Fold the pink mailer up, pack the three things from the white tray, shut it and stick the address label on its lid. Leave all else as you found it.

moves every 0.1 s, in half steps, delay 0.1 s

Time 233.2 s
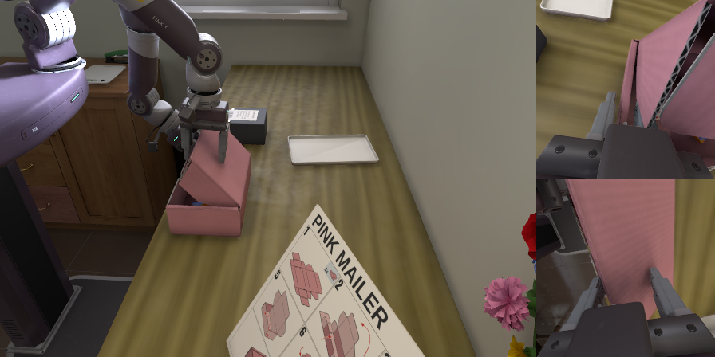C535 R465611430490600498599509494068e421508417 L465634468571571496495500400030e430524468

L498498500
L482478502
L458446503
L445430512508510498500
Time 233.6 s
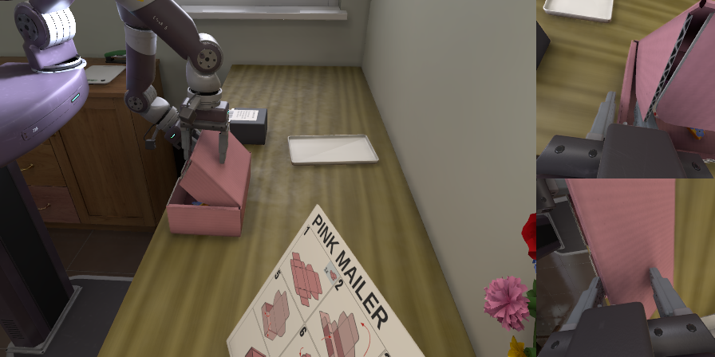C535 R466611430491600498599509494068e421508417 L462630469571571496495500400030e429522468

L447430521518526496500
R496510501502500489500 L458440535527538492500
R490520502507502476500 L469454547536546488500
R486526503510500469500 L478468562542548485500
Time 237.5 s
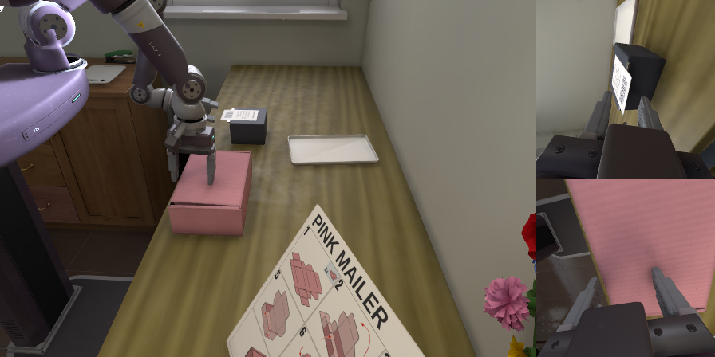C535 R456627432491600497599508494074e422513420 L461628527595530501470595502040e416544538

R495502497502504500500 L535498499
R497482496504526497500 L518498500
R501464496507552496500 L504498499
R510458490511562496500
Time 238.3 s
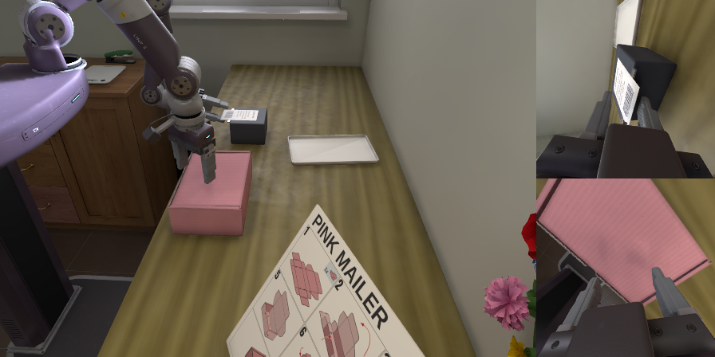C535 R461619428498599511577508437074e420507413 L468628528595531501469595503040e421543534

R533492473513564501500
R535492472515564501500
R535492472515562501500
R535492470515562503500
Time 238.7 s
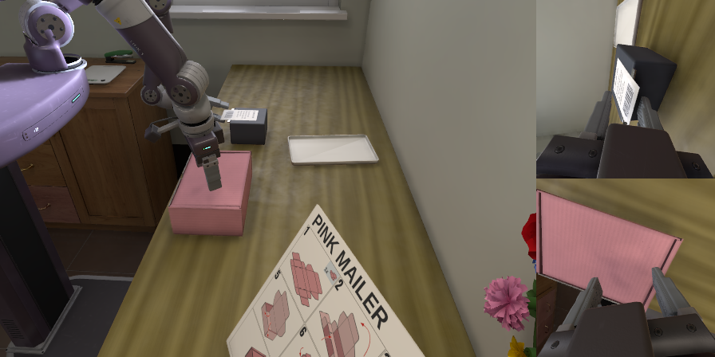C535 R469618423505598520537516409074e422507406 L468628528595531501469595503040e421543534

R533492471515558503500
R519494482511536502500
R505498495
hold
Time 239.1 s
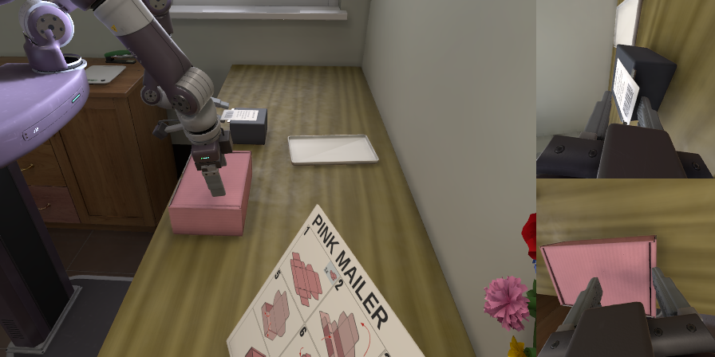C535 R475617418511596526504525403074e423508401 L468628527595531501469595503040e421543534

hold
R498498498
hold
R497498496
R497498495
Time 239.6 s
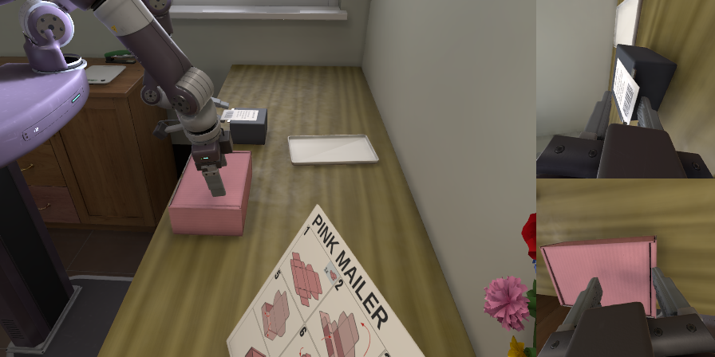C535 R475617418511596525505525403074e423508401 L468628528595531501469595503040e421543534

hold
R498498498
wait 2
R498498498500500500460 L498498498500500500460
R498498498500500500460
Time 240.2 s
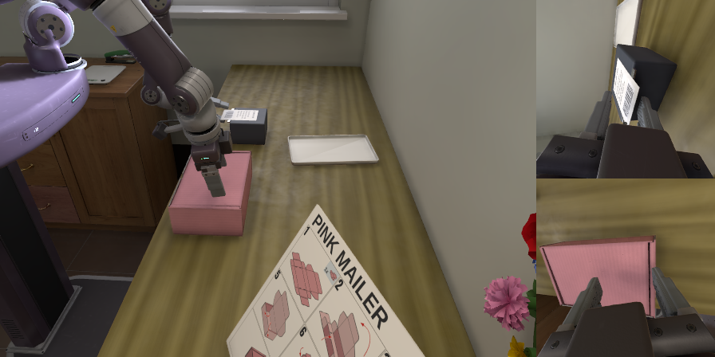C535 R475617418511596525505525403074e423508401 L468628528595531501469595503040e421543534

R498498498500500500460
R498498498500500500466
hold
hold
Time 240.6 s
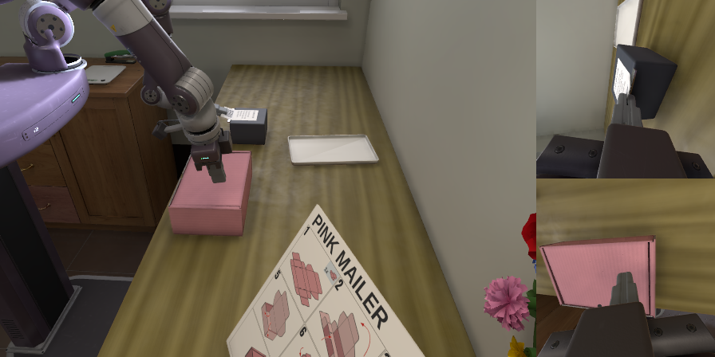C535 R475617418511596525504525403000e423508401 L468628528595531501469595502000e421543534

hold
hold
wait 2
L496494499
L492484500
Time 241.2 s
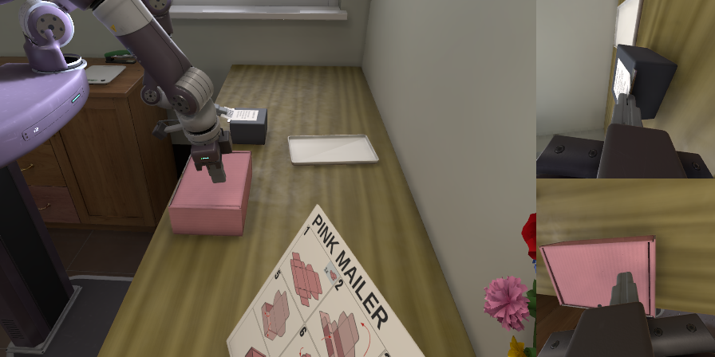C535 R475617418511596525505525403000e423508401 L468628528595530501470595502000e421543534

L484472499
L480462500
L474448491498494502500
L470430476498486509500
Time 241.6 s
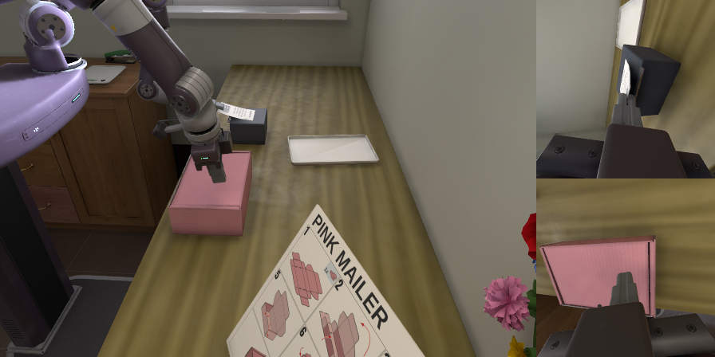C535 R475617418511596525505525403000e423508401 L465623528595531501469595502000e419538535

L473434449497484513500
L483458418497492513500
L495480399498498511500
L499492390500502508500
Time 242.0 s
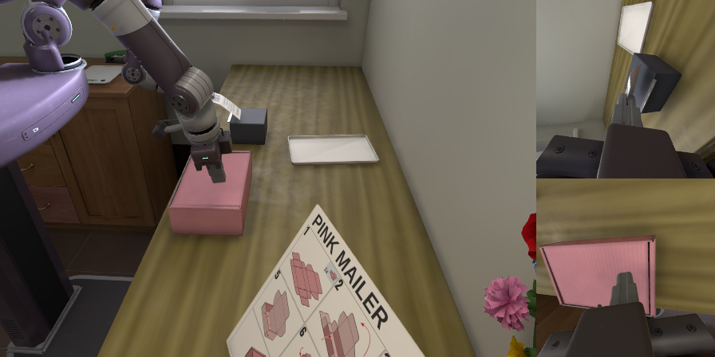C535 R474617418511596525504525403000e423508401 L459611517591540509461592497000e421522520

L499498390499506504500
L499500390501506504500
L499500390501506504500
L499498390500506502500
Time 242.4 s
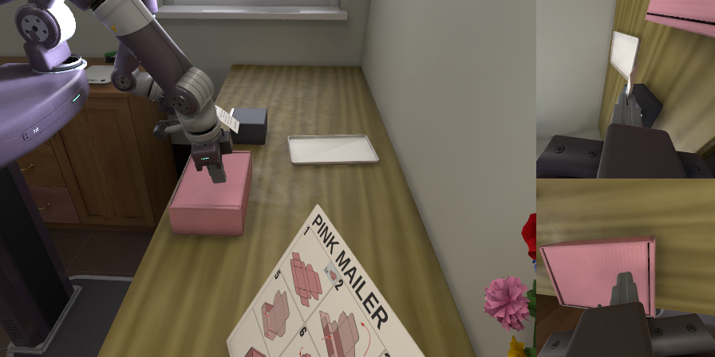C535 R475617418511596525505525403000e423508401 L459611494589544507456590498000e425519488

L500500392502504500500
L501500389502504498500
L499500390501504496500
L500500392501504496500
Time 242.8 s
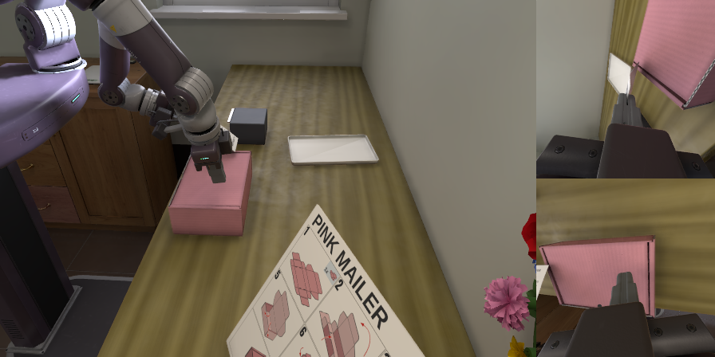C535 R475617417511596525505525403000e423508401 L460611473589544505455590501000e417518461

L500500394501502494500
L498498394500502492500
L498498404498502492500
L499500418498500492500
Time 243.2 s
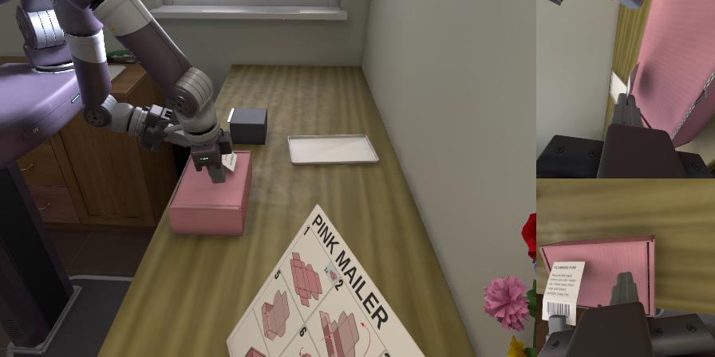C535 R475617417511596525505525403000e423508401 L460611446592539504461592503000e406520443

L499500447
L497498478
hold
hold
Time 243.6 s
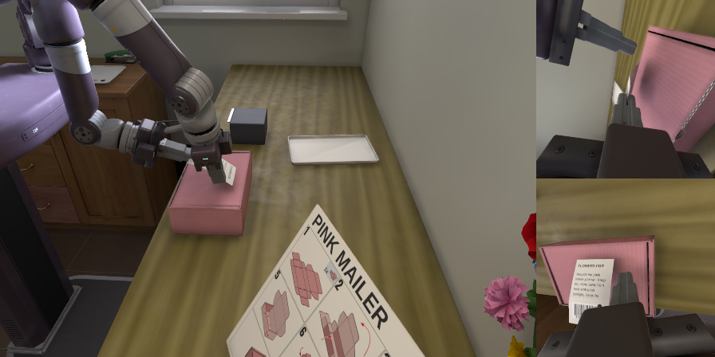C535 R475617417511596526505525403000e423508401 L460611433593536504464593502000e402522437

hold
hold
R498498502 L498498502
R499498504 L499498506
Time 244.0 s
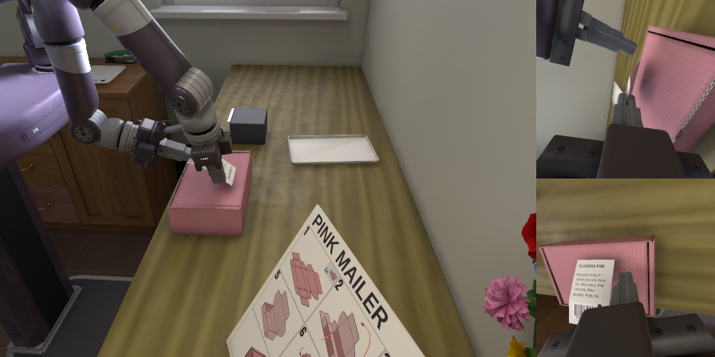C535 R475617417511596525504525403000e423508401 L460611433593536504464593502000e402522437

L499498506500500498500
hold
hold
hold
L500518500
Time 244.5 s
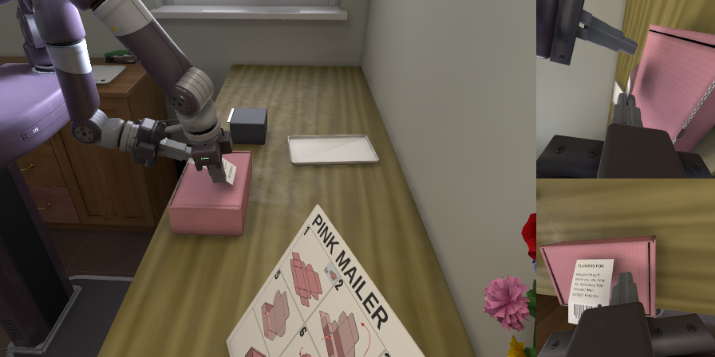C535 R475617418511596525505525403000e423508401 L460611434593535503464593502000e402522437

L502536498
R498498502 L496542499
R500500508 L488540501
R505508544 L486534501
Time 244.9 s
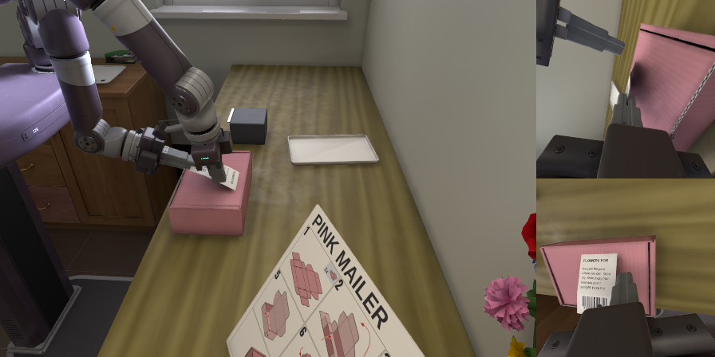C535 R475617418511596525504525403000e423508401 L460618434593535504465593502000e403529435

R513520579 L488528501
R511536573 L493516504
R508546547
R503542524
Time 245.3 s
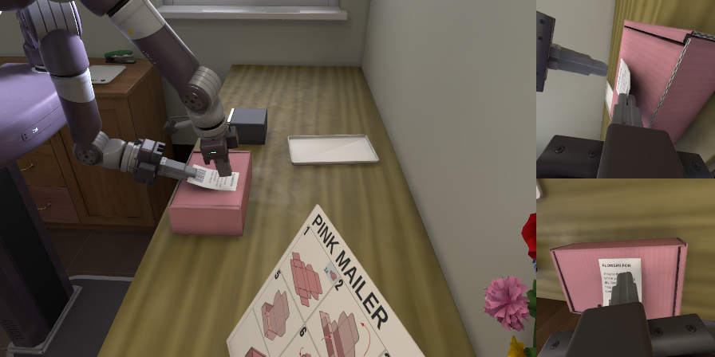C535 R477621430511596525505525403000e426513408 L458624434594535504465594502000e402535433

R498532509
R496516501
L498498500
hold
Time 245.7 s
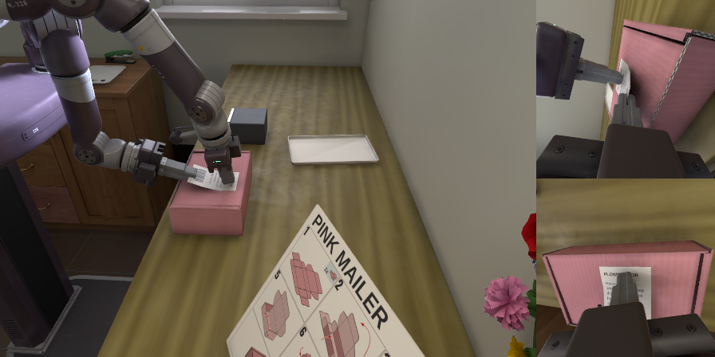C535 R477628433511596525505525403000e428519411 L458624434593535504465594502000e402535433

hold
R498504500 L498498500500500500512
hold
hold
